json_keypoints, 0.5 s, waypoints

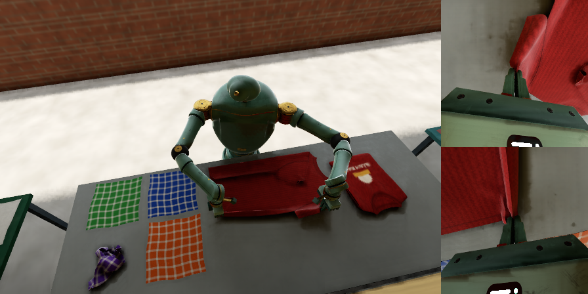R 627 -108 840, 10 2 -100, 95 31 10, 4. L 577 415 911, 9 3 -100, -95 -31 -9, 4. Base. Camera 1050 -5 1955, -61 -10 -78, -10 99 -4
{"right": {"points": [615.3, -110.2, 959.8, 615.5, -111.7, 839.3, 638.1, -104.4, 841.6]}, "left": {"points": [566.8, 410.7, 1030.4, 566.0, 411.1, 909.8, 588.6, 418.4, 912.0]}, "base": [0.0, 0.0, 0.000]}

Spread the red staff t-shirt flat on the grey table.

{"right": {"points": [589.8, -118.3, 971.5, 597.8, -116.8, 851.3, 616.6, -110.7, 854.3]}, "left": {"points": [500.8, 389.3, 1071.5, 505.5, 391.1, 950.9, 529.4, 398.8, 954.6]}}
